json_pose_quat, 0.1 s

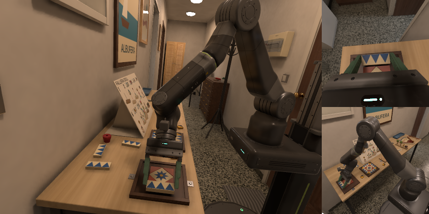R 538 333 43, 3 67 -74, 100 -4 0, 79. Camera 560 724 389, 0 -96 -29, -100 -3 9
{"arm": {"position": [0.538, 0.333, 0.043], "rotation": [0.249, -0.673, -0.647, -0.258], "gripper": 0.079}}

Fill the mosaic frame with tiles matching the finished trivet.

{"arm": {"position": [0.539, 0.332, 0.038], "gripper": 0.069}}
